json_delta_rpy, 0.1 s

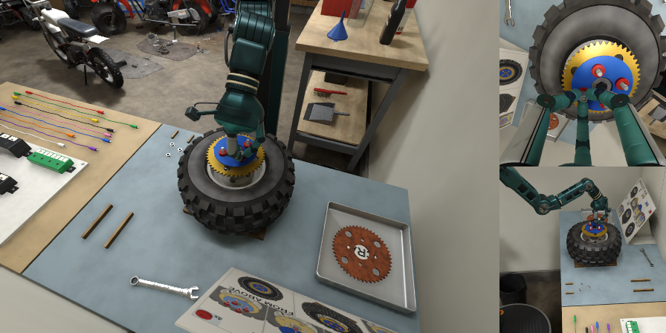R 595 78 221, 0 0 -100, -99 16 0, 10, tips 0 -12 153, 12 7 153, -13 7 153. Base. Camera 954 175 615, -63 -13 -77, -22 98 1

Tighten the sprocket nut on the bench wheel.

{"arm": {"position": {"x": -0.2, "y": 0.3, "z": -0.7}, "rotation": {"roll": 0.0, "pitch": 0.0, "yaw": -11.5}, "grip": 0.00, "thumb": {"thumb_x": 0.0, "thumb_y": 4.4, "thumb_z": -3.3}, "index": {"index_x": -5.2, "index_y": -3.2, "index_z": -3.9}, "middle": {"middle_x": 3.7, "middle_y": -2.4, "middle_z": -3.9}}}
